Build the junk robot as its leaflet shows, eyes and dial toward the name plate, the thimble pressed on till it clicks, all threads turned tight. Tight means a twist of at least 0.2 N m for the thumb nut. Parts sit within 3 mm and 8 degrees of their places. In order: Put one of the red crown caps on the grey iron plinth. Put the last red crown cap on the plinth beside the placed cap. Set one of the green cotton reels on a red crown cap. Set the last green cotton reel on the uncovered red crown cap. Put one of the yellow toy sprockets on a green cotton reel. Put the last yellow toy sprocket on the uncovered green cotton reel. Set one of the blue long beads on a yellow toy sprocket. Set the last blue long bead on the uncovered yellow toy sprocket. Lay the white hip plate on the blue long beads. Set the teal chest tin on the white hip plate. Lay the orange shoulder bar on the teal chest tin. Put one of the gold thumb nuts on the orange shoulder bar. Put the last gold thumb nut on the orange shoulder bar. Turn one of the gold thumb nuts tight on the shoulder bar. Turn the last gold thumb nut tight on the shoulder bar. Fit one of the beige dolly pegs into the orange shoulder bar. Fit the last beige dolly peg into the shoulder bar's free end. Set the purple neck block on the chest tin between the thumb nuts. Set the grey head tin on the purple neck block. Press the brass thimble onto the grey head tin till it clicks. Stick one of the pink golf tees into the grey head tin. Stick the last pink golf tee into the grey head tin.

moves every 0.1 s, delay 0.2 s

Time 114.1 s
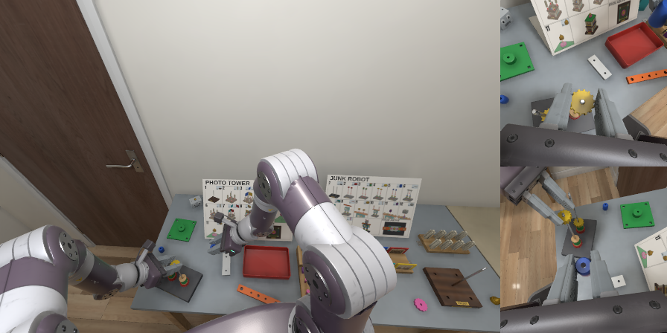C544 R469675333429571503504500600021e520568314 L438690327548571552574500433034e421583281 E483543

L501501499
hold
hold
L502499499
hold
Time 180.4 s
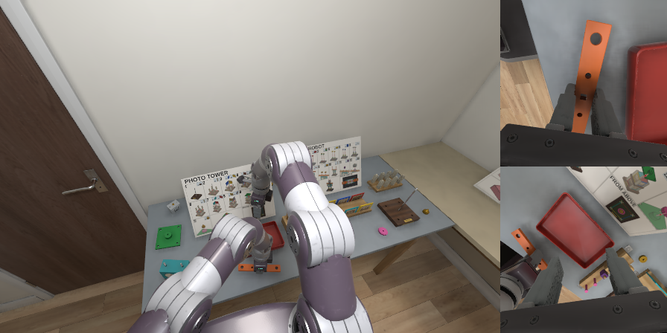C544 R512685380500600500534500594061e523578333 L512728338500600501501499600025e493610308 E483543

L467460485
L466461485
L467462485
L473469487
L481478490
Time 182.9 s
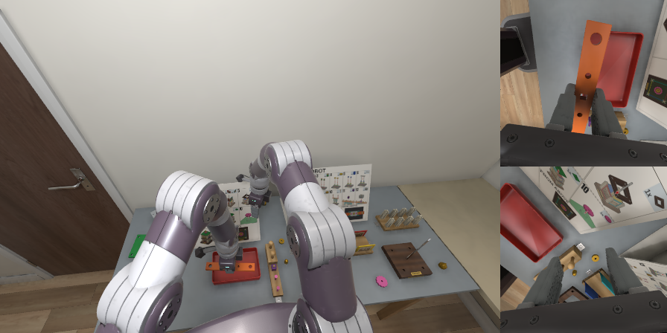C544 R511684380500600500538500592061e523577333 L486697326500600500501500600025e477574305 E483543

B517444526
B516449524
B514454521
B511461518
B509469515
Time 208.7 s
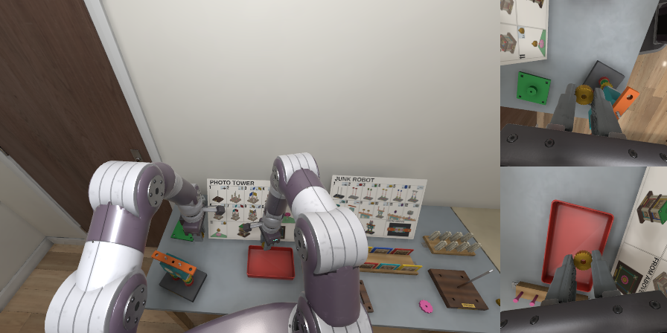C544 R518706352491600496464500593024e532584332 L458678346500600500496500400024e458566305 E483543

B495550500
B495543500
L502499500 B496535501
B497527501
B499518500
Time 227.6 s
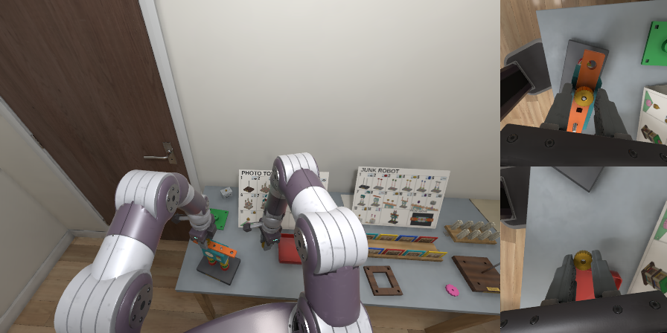C544 R518706352491599496464500593024e528584331 L462691346500600500520500598033e458576308 E483543

L499500498499445501500
L500500499500445501500
L500499499500444500500
L500499499500444500500
L499499499500444500500
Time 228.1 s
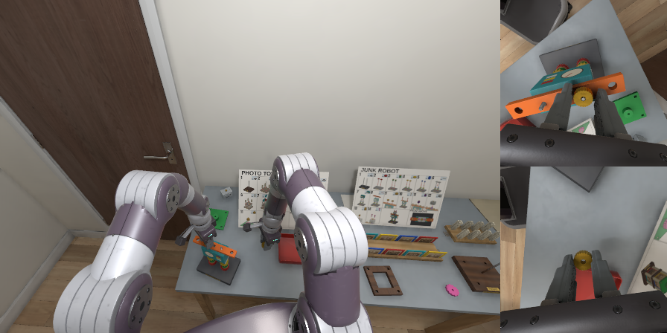C544 R518706352491599496464500593024e528584330 L462691346500600500425500566033e458576308 E483543

L499499499500445501500
L500499499500445501500
L500499499500444500500
L500499499501444500500
L500499498501445500500
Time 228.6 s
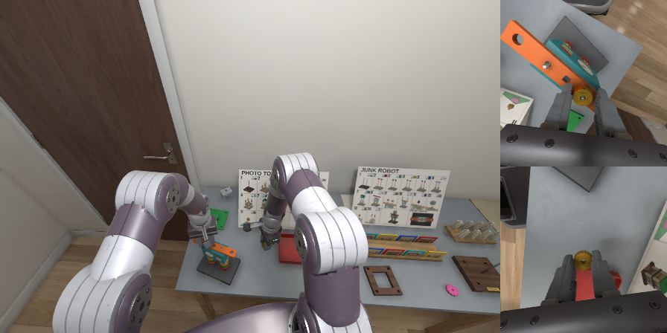C544 R518706352491599496464500593024e528584331 L462691346500600500405500468033e458576308 E483543

L500499498500445500500
L499499499500444500500
L499500499500444501500
L500499499500444501500
L500499499500445500500
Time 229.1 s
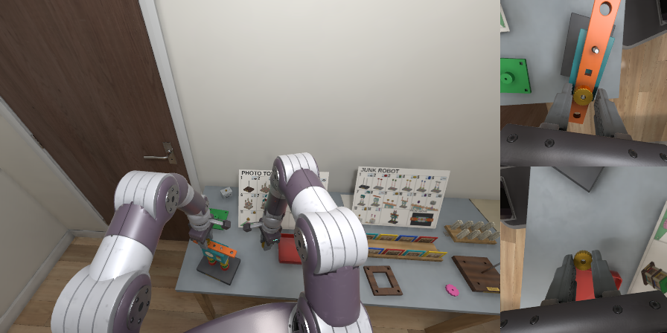C544 R518706352491599496464500593024e528584331 L462691346500600500480500402033e458576308 E483543

L500499498500445500500
L499499498500444501500
L499499499501444501500
L500499499501449501500
L500499499500468500500
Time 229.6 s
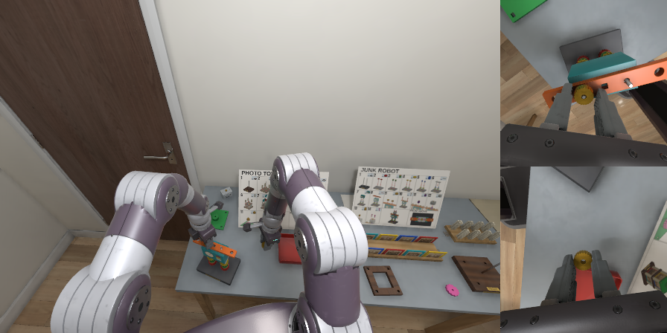C544 R518706352491599496464500593024e528584331 L462691346500600500575500434033e458576307 E483543

hold
L500499499500498500500
hold
hold
L500500499500524500489
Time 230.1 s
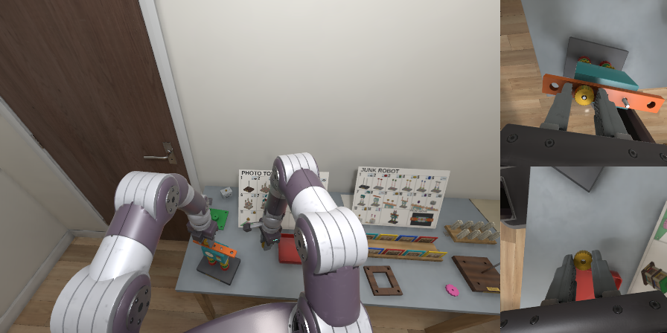C544 R518706352491599496464500593024e528584330 L462691346500600500595500468033e458576307 E483543

L500500499500547500500
L500500499500555499500
L500500499500556499500
L500500499500556499500
L500500498500555499500
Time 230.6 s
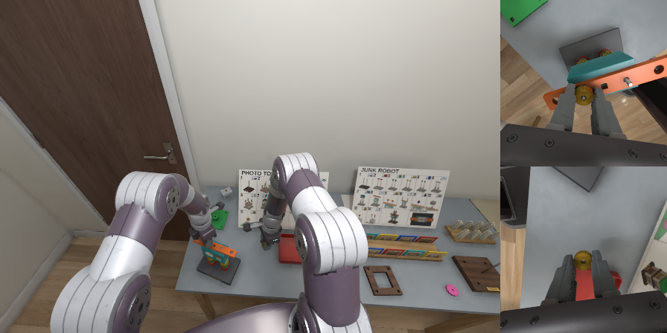C544 R518706352491599496464500593024e528584331 L462691346500600500556500417025e458576307 E483543

L500500498500556499500
L500500498500556500500
L500500498500555500500
L500500498500555499500
L500500498499556499500
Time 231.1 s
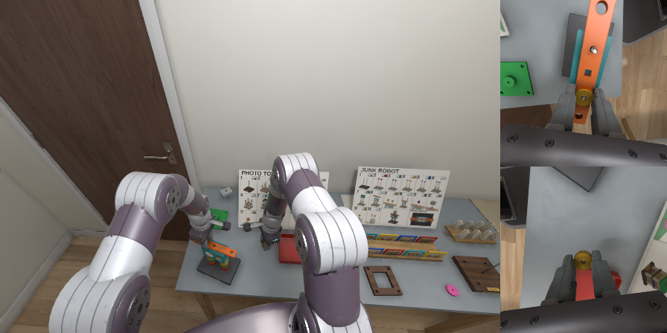C544 R518706352491599496464500593024e528584330 L462691346500600501456500410025e458576307 E483543

L500500498499556500500
L500500498500556500500
L500500498500556499500
L500500498500555499500
L500500499500555500500
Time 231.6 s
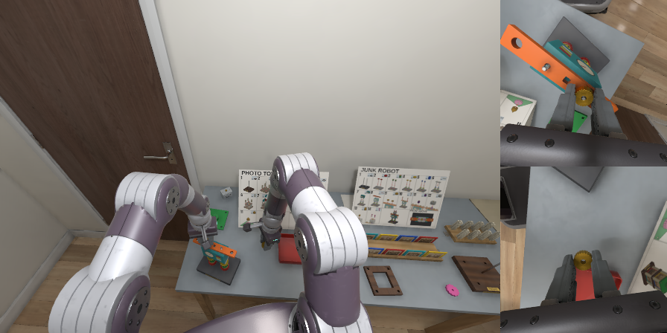C544 R518706352491599496464500593024e528584330 L462691346500600500400500494025e458576307 E483543

L500500499500556500500
L500500499500556500500
L500500499500555499500
L500500499500555499500
L500500498500556500500
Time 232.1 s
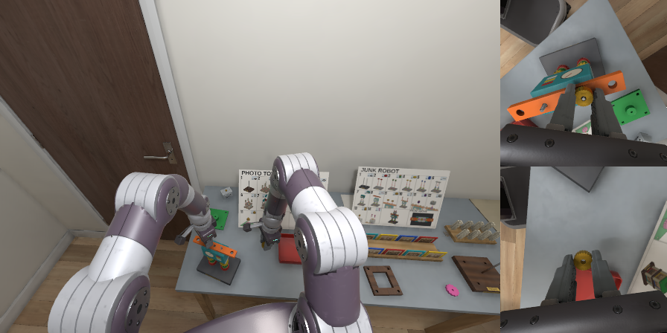C544 R518706352491599496464500593024e528584331 L462691346500600500444500583025e458576307 E483543

L500500498500556500500
L500500498500556499500
L500500498500556499500
L500500498500555500500
L500500498500555500500
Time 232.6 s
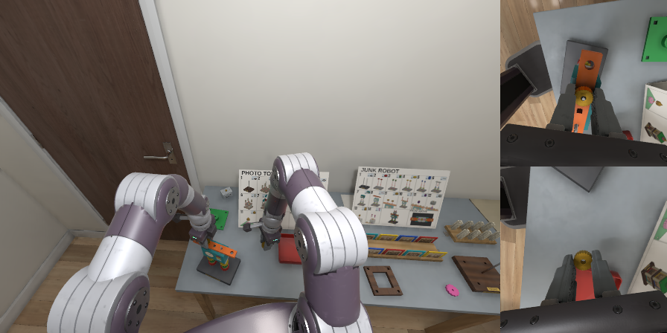C544 R518706352491599496464500593024e528584330 L462691346500600500544500590025e458576307 E483543

L500500498500556499500
L500500498500552499500
L500500498500533500500
L500500498500512500500
hold
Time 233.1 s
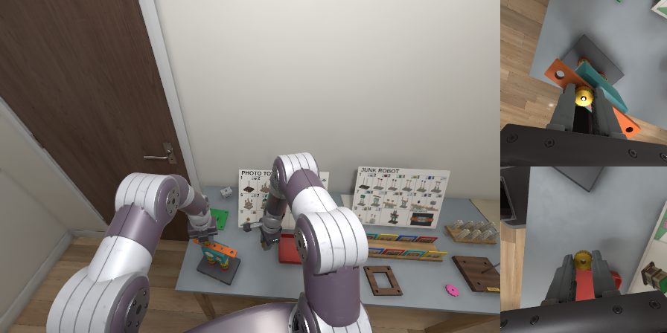C544 R518706352491599496464500593024e528584330 L462691346500600500599500514025e458577307 E483543

hold
L500500498500476500510
L500500498500453500507
L500500498500444500500
L499499499500444500500
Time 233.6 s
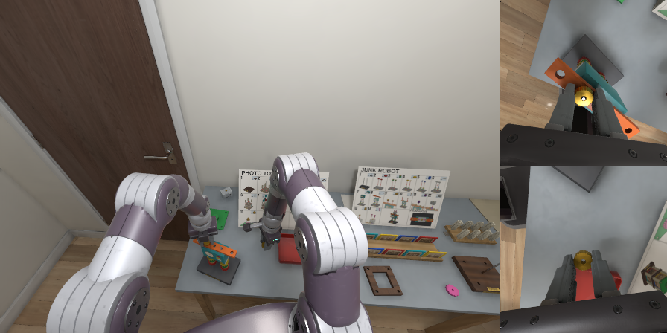C544 R518706352491599496464500593024e528584330 L462691346500600500595500532034e458577307 E483543

L499499499500444500500
L500499499500445501500
L500499499500445501500
L500499499500444500500
L500499499500444500500
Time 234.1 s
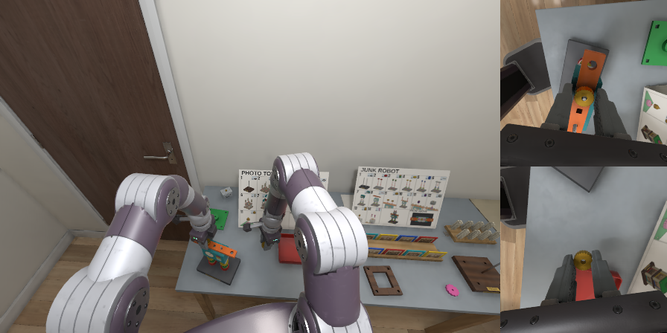C544 R518706352491599496464500593024e528584331 L462691346500600500520500598032e458577307 E483543

L499499499500444501500
L499499499500445501500
L500499499500445500500
L500499499500444500500
L500499499500444500500
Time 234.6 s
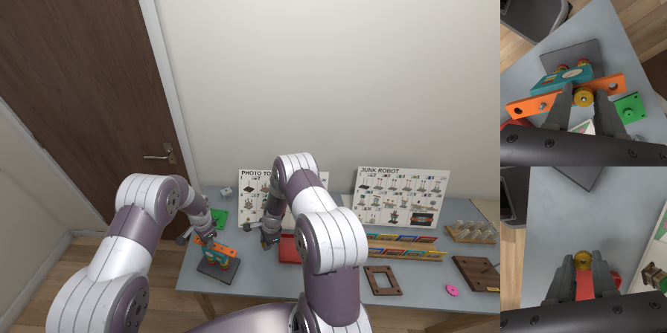C544 R518706352491599496464500593024e528584331 L462691346500600500425500566032e458577307 E483543

L500499499500445501500
L499499499500445501500
L499499499501444500500
L500499499501444500500
L500499498500445500500
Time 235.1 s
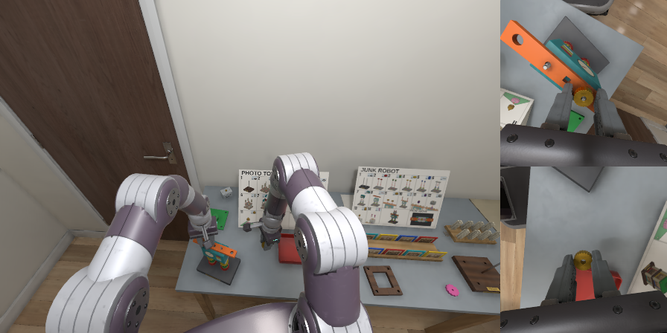C544 R518706352491599496464500593024e528584331 L462691346500600500405500468032e458577307 E483543

L500500498500445501500
L499499499500444501500
L500499499500444500500
L500499499501445500500
L499499499501445501500
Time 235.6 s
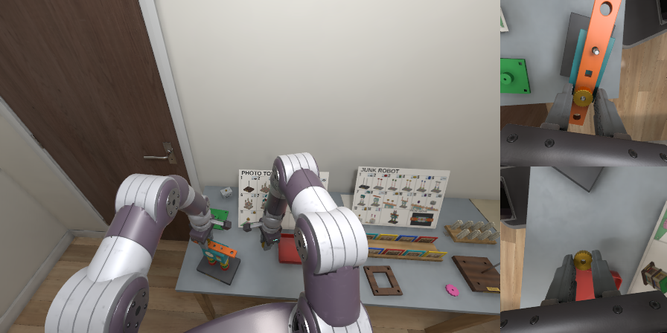C544 R518706352491599496464500593024e528584331 L462691346500600500480500402032e458577307 E483543

L499499499500444500500
L500500499500444500500
L500500498500445501500
L500499498500448501500
L500499499500468500500
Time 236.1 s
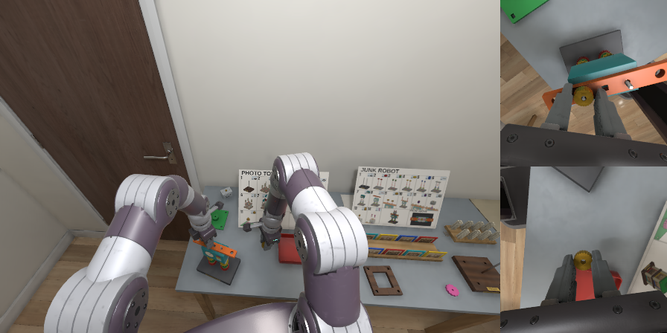C544 R518706352491599496464500593024e528584331 L462691346500600500575500434032e458577307 E483543

L500499499501489500500
hold
L499499499500500500500
hold
hold
